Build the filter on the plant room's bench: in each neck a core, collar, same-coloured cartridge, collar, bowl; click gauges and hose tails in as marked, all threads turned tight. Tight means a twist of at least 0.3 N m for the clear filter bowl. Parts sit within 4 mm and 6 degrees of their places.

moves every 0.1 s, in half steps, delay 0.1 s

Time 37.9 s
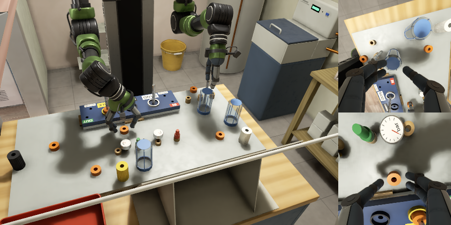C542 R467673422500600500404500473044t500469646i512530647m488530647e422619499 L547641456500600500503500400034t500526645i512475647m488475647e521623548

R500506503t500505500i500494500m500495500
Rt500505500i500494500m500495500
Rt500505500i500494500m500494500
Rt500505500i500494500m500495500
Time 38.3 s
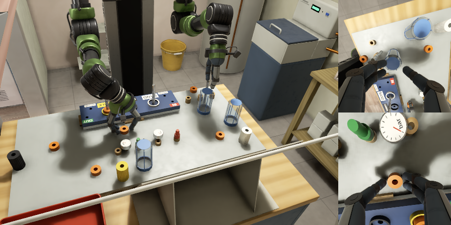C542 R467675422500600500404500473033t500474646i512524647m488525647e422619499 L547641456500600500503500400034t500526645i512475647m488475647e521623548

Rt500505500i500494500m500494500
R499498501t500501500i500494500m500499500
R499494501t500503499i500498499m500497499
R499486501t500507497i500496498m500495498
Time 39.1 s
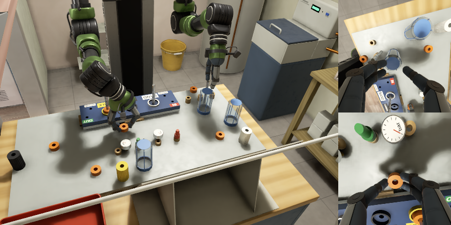C542 R467671423500600500404500473023t500479645i512519647m488520646e422619499 L547641456500600500503500400034t500526645i512475647m488475647e521623548

R527398544
R539402563500498500500
R550414577
R556430589500496500500
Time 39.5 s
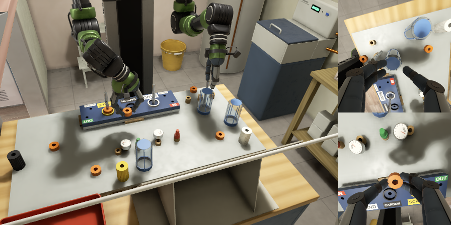C542 R472654429500600500404500473023t500479645i512519647m488520646e422619502 L547641456500600500503500400034t500526645i512475647m488475647e521623548

R561440594
R563452599500496500500
R563456596501496499500
R553466586501494499500
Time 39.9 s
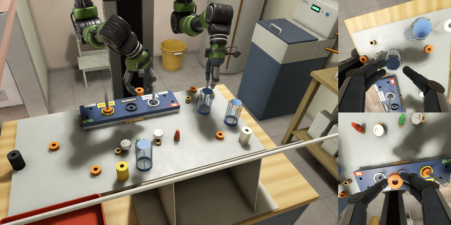C542 R482643444500600499404499471023t500479645i512519647m488520646e423620508 L547641456500600500503500400034t500526645i512475647m488475647e521623548

R544476572
R531490551
R519500532500498500500
R509502517
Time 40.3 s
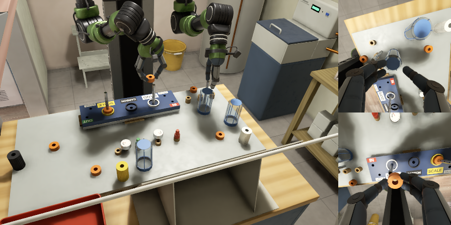C542 R490639457500600499405500468023t500479645i512519647m488520646e424621512 L547641456500600500503500400034t500526645i512475647m488475647e521623548

hold
R500500503501500499500
hold
hold
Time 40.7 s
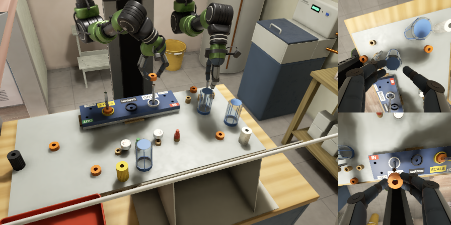C542 R491639459500600500405500468023t500479645i512519647m488520646e424621513 L547641456500600500503500400034t500526645i512475647m488475647e521623548

hold
hold
R501502493499500501500 L499496504500504500500
R504506484 L499494507500510500500
R507510479 L499494510500520500500
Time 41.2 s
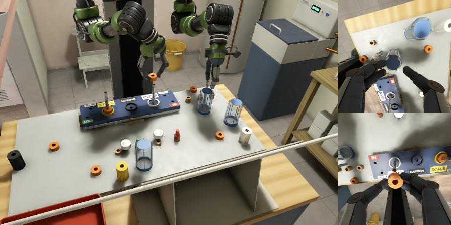C542 R492639458500600500405500468023t500479645i512519647m488520646e425621512 L547641456500600500502500400034t500526645i512475647m488475647e521623548

R506512480499500501500 L497498514500528500500
R504512487 L496500518500536500500
R501512496 L497504523500542500500
R499514501 L499506524500546500500
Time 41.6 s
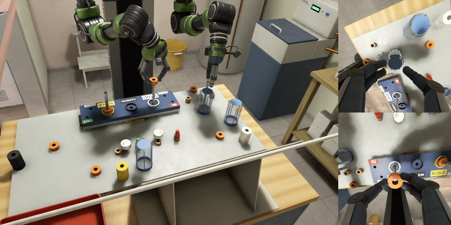C542 R493642455499600499405499468023t500479645i512519647m488520646e426621510 L547641459500600500485500401034t500526645i512475647m488475647e521623549

R497516503 L496506524500548500500
R499526501 L497508523500548500500
R499540501 L497508523500548500500
R499562501 L497510523500548500500
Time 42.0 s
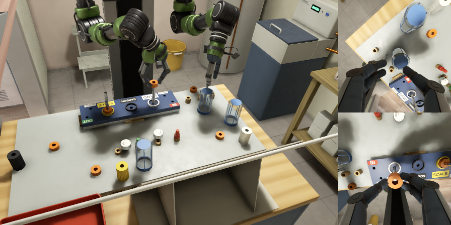C542 R493644455499600499405499468023t500479645i512519647m488520646e425621511 L547642462500600500461500408034t500526645i512475647m488475647e521623550

R499576501 L496510524500548500500
R497582503 L496508524500546500500
R499576501 L496508524500546500500
R497560503 L497508523500546500500
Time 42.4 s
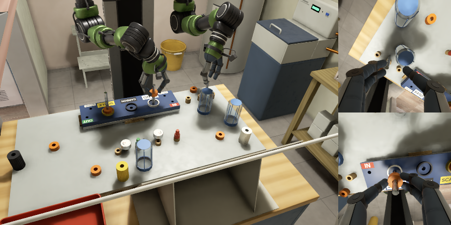C542 R493656455499600499405499468023t500479645i512519647m488520646e423622514 L546644466500600500436500423034t500526645i512475647m488475647e521623550

R499540501 L499508521501546501500
R499520501 L499508518501540501500
L497506517501532501500
L496504513500524500500
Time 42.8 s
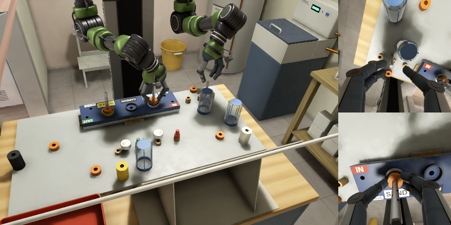C542 R493665455499600499405499468023t500479645i512519647m488520646e421622515 L546645469500600500418500443034t500526645i512475647m488475647e522623549

L497502511500516500500
L499500507500510500500
L499500504
hold
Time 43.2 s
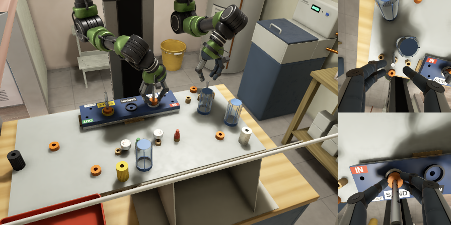C542 R493665455499600499405499468023t500479645i512519647m488520646e421622515 L546646471500600500412500453034t500526645i512475647m488475647e522623549

hold
hold
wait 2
R499498501t500504499i500496499m500496499 L499508501t500495500i500505500m500506500
Rt500501500i500499500m500499500 L499520499
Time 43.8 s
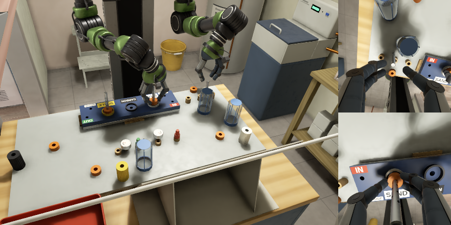C542 R493665455499600499405499468023t500479645i512519647m488520646e421622515 L546646471500600500412500453034t500526645i512475647m488475647e522623549

R499496501t500498500i500502500m500502500 L499538499t500495500i500505500m500506500
R499494501t500497500i500503500m500503500 L499550499t500495500i500505500m500506500
R499484501t500496500i500504500m500504500 L499554501t500495500i500505500m500506500
R499470501t500493500i500509500m500508500 L499552501t500495500i500505500m500506500
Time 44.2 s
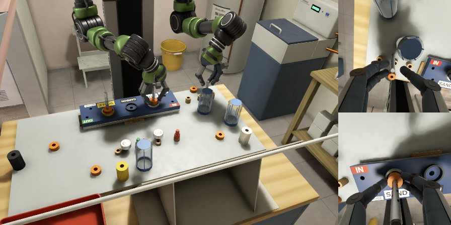C542 R493665455499600499405499468029t500476645i512522647m488523647e421622515 L546653471500600500412500453020t500519645i512481647m488482647e521623550

R499442501t500489500i500512500m500511500 L500540503t500495500i500505500m500506500
R499418501 L500528503t500495500i500505500m500506500
R494396492500502500500 L499514501t500495500i500505500m500506500
R487394479500508500500 Lt500495500i500505500m500506499
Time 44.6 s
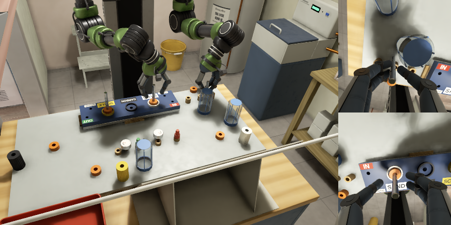C542 R493654455499600499405499468050t500466645i512533647m488533647e422622514 L546660471500600500412500453008t500513646i512487647m488489647e520623552

R469430446500520500500 Lt500495500i500505500m500506499
R451476415500532500500 Lt500497500i500505500
R440514393501540501500 Lt500501500i500506500
R436532386500542500500 Lt500496498i500503498m500502499
